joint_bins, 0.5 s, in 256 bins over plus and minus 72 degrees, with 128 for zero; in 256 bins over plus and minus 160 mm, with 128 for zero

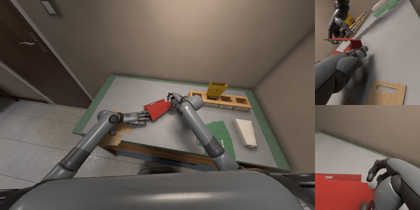R joints 1 19 -24 111 18 -54 40, 552 -101 49, 8 47 -88, 100 -2 7, 28, tips 17 15 108, 27 77 109, 6 44 75, -13 40 67. L joints -3 35 -24 113 64 -57 -48, 440 119 -22, 8 -19 -98, -33 92 -20, 28, tips 59 -103 74, 33 -143 96, 6 -153 101, -22 -145 97. Torso joints 666. Base. Camera 121 -3 631, 59 -2 -81, -4 -100 0

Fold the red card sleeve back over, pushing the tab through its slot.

138 125 127 120 127 125 129 74 128 128 128 128 128 128 128 128 128 128 128 128 128 128 128 128 128 128 128 34 128 128 128 128 128 128 128 128 128 128 128 128 128 128 128 128
